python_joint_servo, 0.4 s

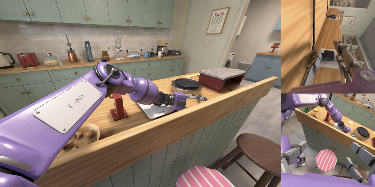R joints 9 85 89 126 -42 91 -7, 327 -256 330, 41 66 -63, 87 -48 7, 128. L joints 127 41 -123 64 -118 -48 153, 768 -147 68, 21 -98 -8, 32 -1 95, 48. Torso joints 339. Head 19 29. Camera 214 30 390, 83 29 -48, 32 -95 0
right.servo_j([0.153, 1.477, 1.558, 2.203, -0.736, 1.584, -0.117])
right.gripper.move(0.128)
left.servo_j([2.213, 0.710, -2.154, 1.122, -2.055, -0.843, 2.672])
left.gripper.move(0.048)
torso.move(0.339)
head.move(0.331, 0.500)

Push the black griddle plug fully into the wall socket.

right.servo_j([0.153, 1.478, 1.557, 2.203, -0.737, 1.584, -0.116])
left.servo_j([2.214, 0.719, -2.163, 1.110, -2.067, -0.862, 2.690])
left.gripper.move(0.062)
head.move(0.329, 0.500)
